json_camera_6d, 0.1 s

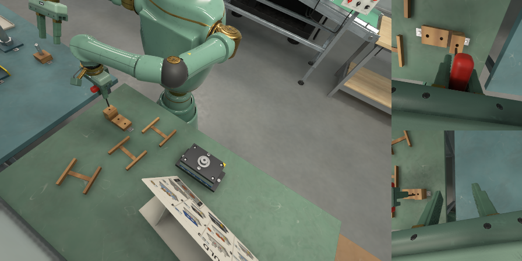R -528 -335 715, -31 82 48, -91 -40 10, 51. L -374 -148 797, -14 54 83, -80 -55 23, 20. Base. Camera 798, 14 -54 -83
{"right": {"position": [-0.528, -0.335, 0.715], "rotation": [-0.274, 0.404, -0.873, -0.912, -0.398, 0.102], "gripper": 0.051}, "left": {"position": [-0.374, -0.148, 0.797], "rotation": [-0.582, 0.635, -0.508, -0.802, -0.553, 0.228], "gripper": 0.020}, "base": [0.000, 0.000, 0.000]}

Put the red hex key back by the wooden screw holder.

{"right": {"position": [-0.527, -0.335, 0.715], "rotation": [-0.274, 0.403, -0.873, -0.912, -0.398, 0.102], "gripper": 0.051}, "left": {"position": [-0.380, -0.142, 0.809], "rotation": [-0.565, 0.644, -0.515, -0.812, -0.543, 0.212], "gripper": 0.001}, "base": [0.000, 0.000, 0.000]}
